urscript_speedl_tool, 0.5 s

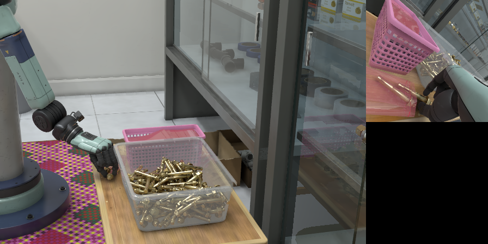R -203 687 1401, 32 94 -15, 90 -35 -27, 5, tips 15 33 124, 15 62 126, 6 43 73, -10 41 66, -22 39 59. Camera 706, 1 35 94, 100 -2 0

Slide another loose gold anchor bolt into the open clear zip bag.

speedl(in_tool([-0.054, 0.000, -0.035, -0.01, 0.34, 0.37]), a=5)
rq_move(255)
set_thumb([0.000, 0.027, -0.002])
set_index([0.002, -0.009, 0.000])
set_middle([0.000, 0.000, 0.000])
set_ring([0.000, 0.000, 0.000])
set_little([0.000, 0.000, 0.000])
